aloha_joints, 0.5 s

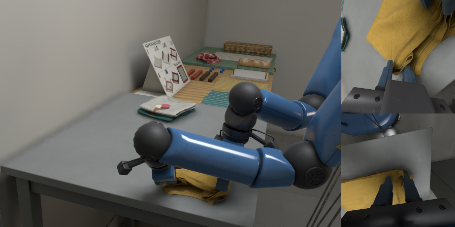R joints -55 24 88 -4 -106 54, 385 193 46, 10 5 -99, 0 100 5, 28. L joints 18 17 86 45 -111 -164, 521 203 41, 1 -69 -72, -33 68 -66, 26. Torso joints 638. Base. Camera 314 917 480, 27 -90 -34, -95 -31 6
[0.314, 0.302, 1.495, 0.793, -1.937, -2.869, 0.28, -0.957, 0.412, 1.537, -0.062, -1.850, 0.937, 0.29, 0.638, 0.000, 0.000, 0.000]

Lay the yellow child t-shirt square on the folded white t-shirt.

[0.373, 0.295, 1.558, 0.783, -1.951, -2.840, 0.31, -0.974, 0.435, 1.536, -0.087, -1.861, 0.885, 0.33, 0.638, 0.000, 0.000, 0.000]
